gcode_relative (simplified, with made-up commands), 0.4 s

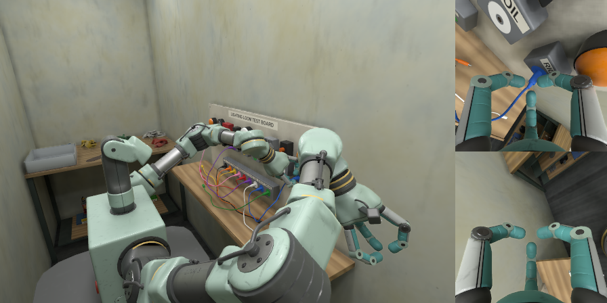R 444 -476 284, 30 -51 -81, -41 70 -59, 22, tips 0 -19 133, 16 9 133, -16 10 132. L 604 -52 243, 71 -7 -70, 69 -8 72, 22, tips 0 19 133, 16 -10 133, -17 -10 132. Base. Camera -13 -690 640, 45 84 -31, 87 -49 -4

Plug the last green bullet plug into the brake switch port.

T1 G91 G1 X0.0 Y0.0 Z0.0 A0.0 B0.0 C0.0 S21.7
T2 G91 G1 X-20.3 Y1.2 Z13.9 A0.0 B0.0 C0.2 S22.4
